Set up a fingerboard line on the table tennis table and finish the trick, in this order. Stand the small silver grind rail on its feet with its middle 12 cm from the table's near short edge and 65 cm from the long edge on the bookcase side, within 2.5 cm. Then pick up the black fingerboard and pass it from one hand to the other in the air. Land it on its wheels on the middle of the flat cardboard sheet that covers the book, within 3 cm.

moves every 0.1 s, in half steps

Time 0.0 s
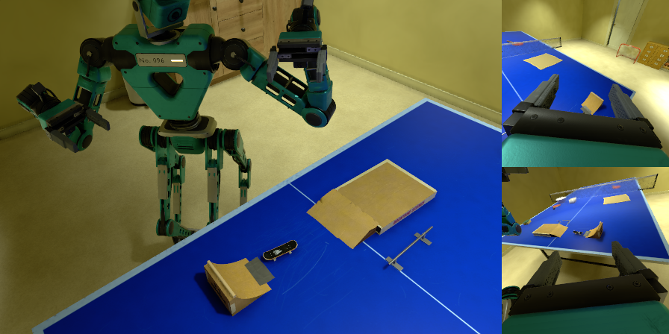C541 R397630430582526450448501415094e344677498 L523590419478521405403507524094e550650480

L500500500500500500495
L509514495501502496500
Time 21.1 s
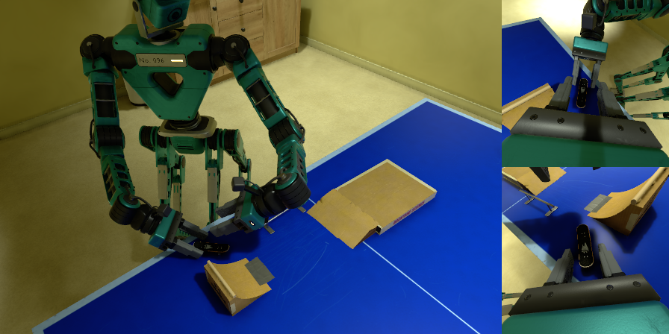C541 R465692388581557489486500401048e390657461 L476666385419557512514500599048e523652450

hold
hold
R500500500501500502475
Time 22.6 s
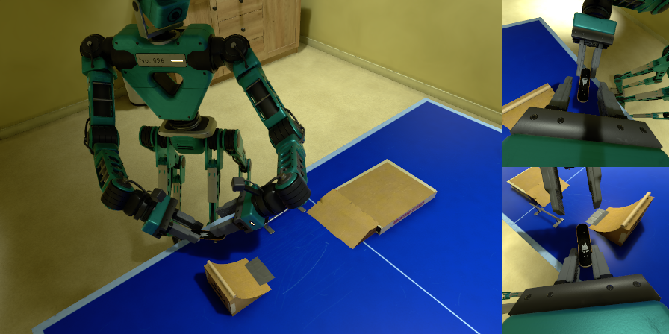C541 R464679387581558489486500401025e387655459 L476666385419557512514500599048e523652450

R495476497e501496497
R497486497
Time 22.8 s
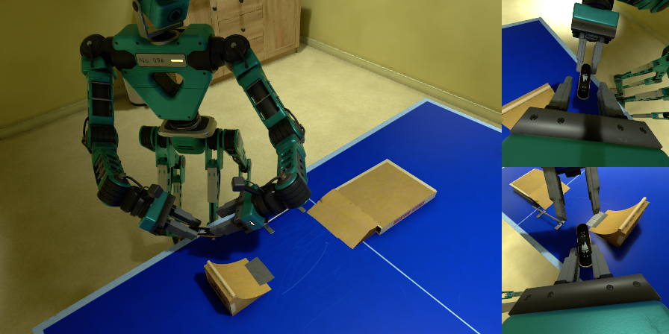C541 R463675387581558489486500401025e386654459 L476666385419557512514500599048e523652450

R500494500
R500496500
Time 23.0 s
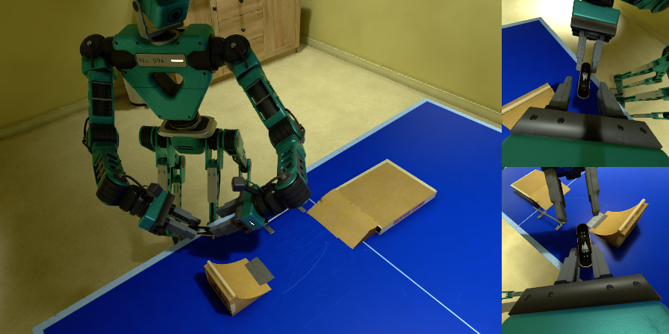C541 R463674387581558489486500401025e387654459 L476666385419557512514500599048e523652450

R500498500
hold
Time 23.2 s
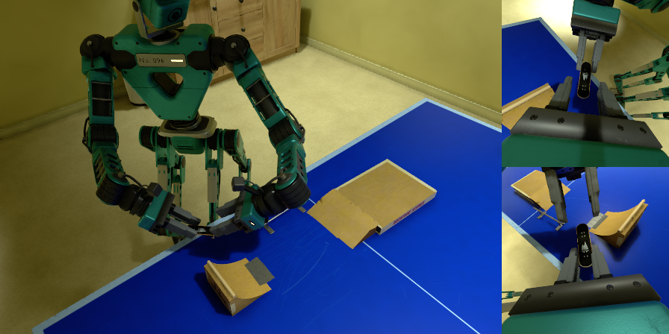C541 R463674387581558489486500401025e387654459 L476666385419557512514500599048e523652450

hold
L490510501
L480522502
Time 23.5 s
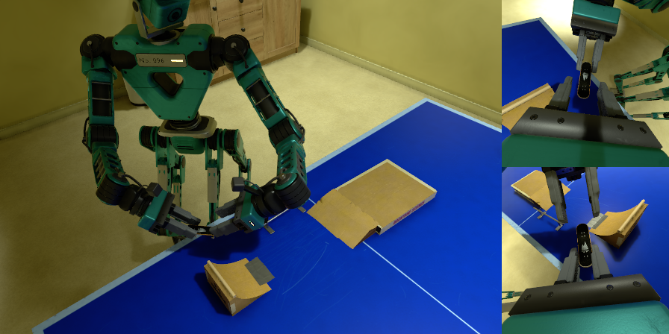C541 R463674387581558489486500401025e387654459 L475666385419557512514500599048e523652450

L472528505
L472528505499498498500
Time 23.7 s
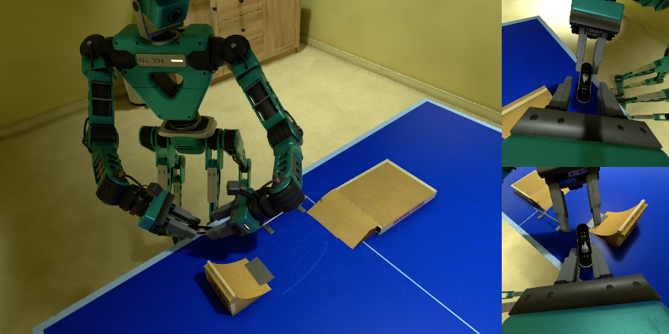C541 R463674387581558489486500401025e387654459 L472670386419557512514500599048e522654451

L478524503
L485518501
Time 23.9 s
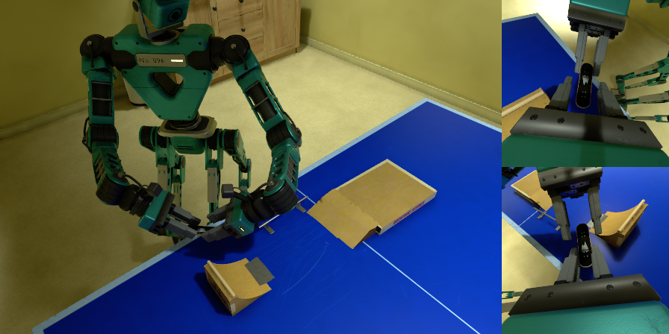C541 R463674387581558489486500401025e387654459 L469672386419558511513500599048e521655452

L494508500
hold
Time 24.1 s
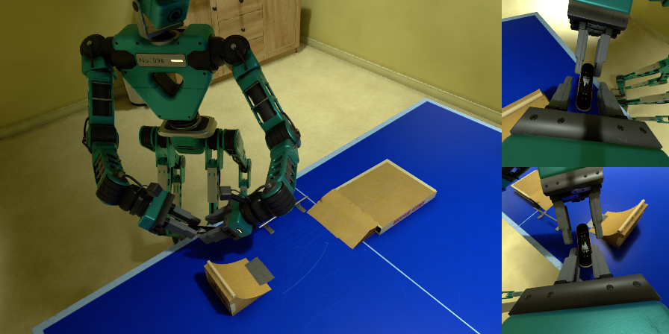C541 R463674387581558489486500401025e387654459 L469673386419558511514500599048e521656452

hold
L500500500500500500475
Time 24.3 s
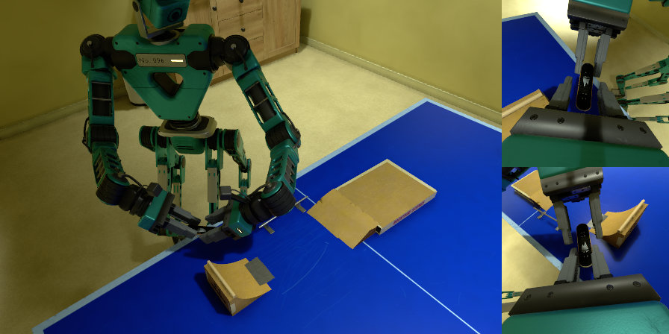C541 R463674387581558489486500401025e387654459 L469673386419558511513500599048e521656452

hold
hold
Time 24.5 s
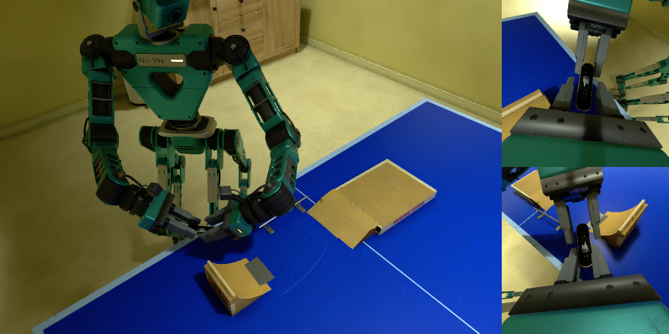C541 R463674387581558489486500401025e387654459 L468673386419558511513500599041e521656452

hold
hold
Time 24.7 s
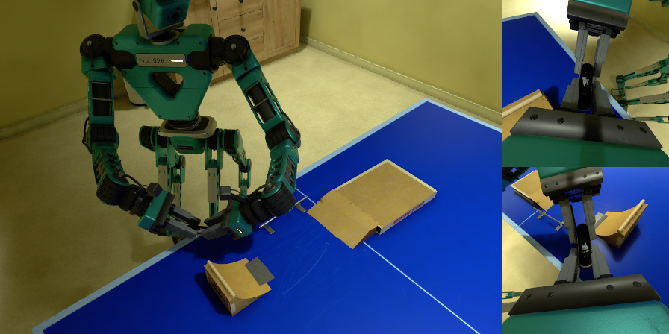C541 R463674387581558489486500401025e387654459 L468673386419558511514500599025e521656452

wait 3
R500500500500500500523
hold
hold
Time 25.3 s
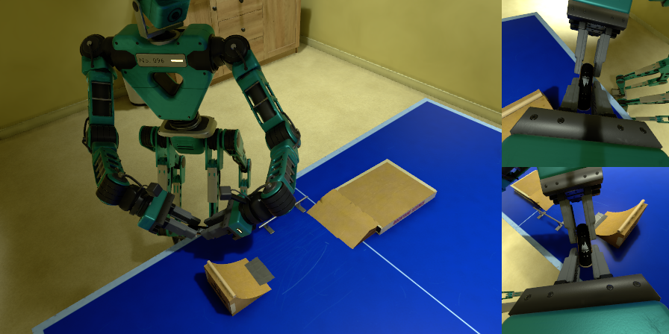C541 R463674387581558489486500401025e387654459 L468673386419558511514500599025e521656452

hold
hold
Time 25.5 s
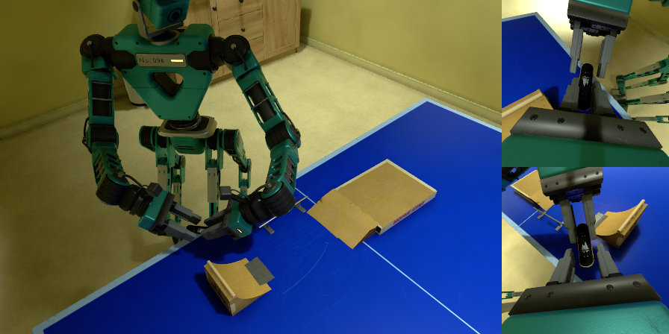C541 R463674387581558489486500401042e387654459 L468673386419558511514500599025e521656452

hold
R492492501 L515498499
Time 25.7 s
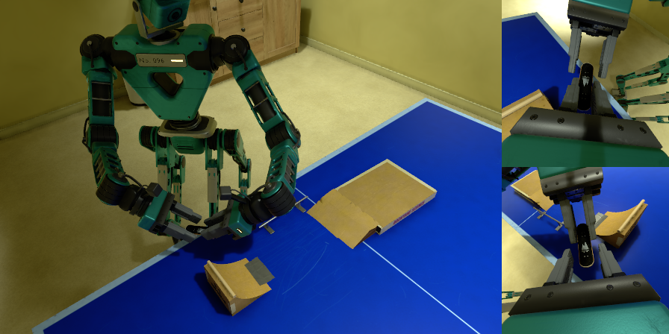C541 R463674387581558489486500401048e387654459 L468673386419558511514500599025e521656452

R480478502 L537494498500498500500
R463462510500500500509 L560492503500488500500
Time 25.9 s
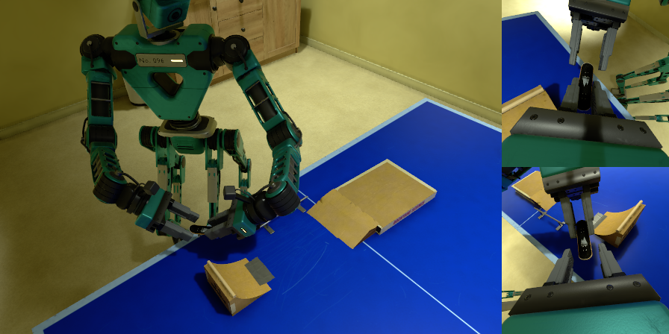C541 R461671387581558489486500401048e385654459 L472673386419558510513500599025e522655452

R447450519 L576494515500476500500
R435448528500500500525 L583500523500468500500
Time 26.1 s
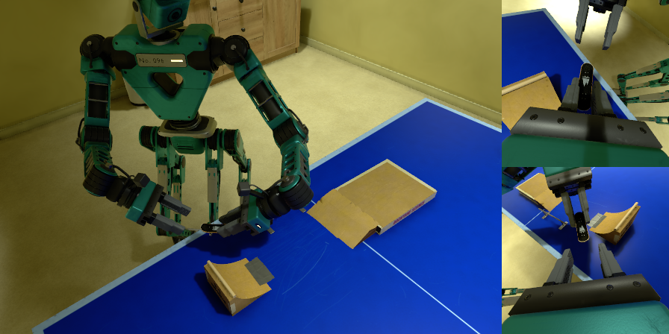C541 R457668388581558489486500401049e380656459 L478672387419558506507500600025e529656457

R431452533 L583502527501466502500
R432458537500498500526e453518516 L582504530501464502500e555516585
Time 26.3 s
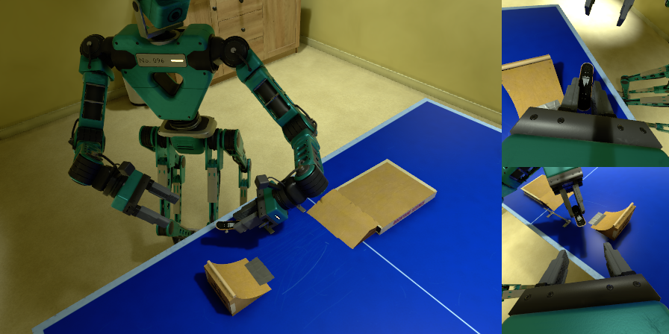C541 R447661393581558488485500401071e373658460 L490673390419558493491500600025e536658466

R436460536 L582504530500462500500e549512585
R447466530500500500514 L581504528500464500500
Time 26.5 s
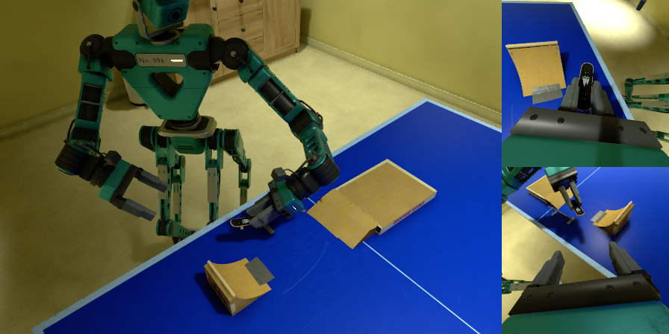C541 R442657396581558488486499401084e369659462 L496673393420558484480500598025e541659476

R463478521 L581502528500464500500
R481488513 L582504530500464500500
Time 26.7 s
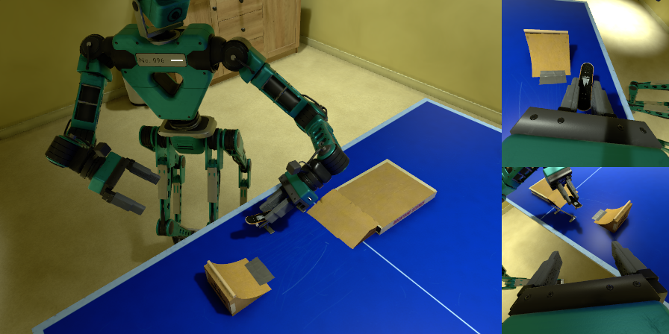C541 R436653399581558488485499401094e365660463 L508673397424558470463500593025e546659485

R493494504 L583506529500464500500e519506578
L583506529501464502500e507510573
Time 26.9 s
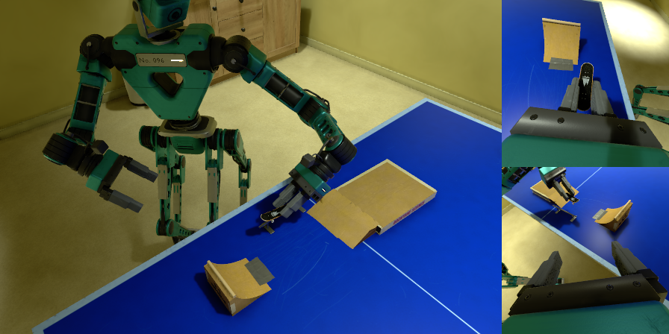C541 R435653400581558488486500401094e365660463 L517673400429557459451501587025e548659493

L583506529501464502500e502512569
L584504531500462500500e499512566
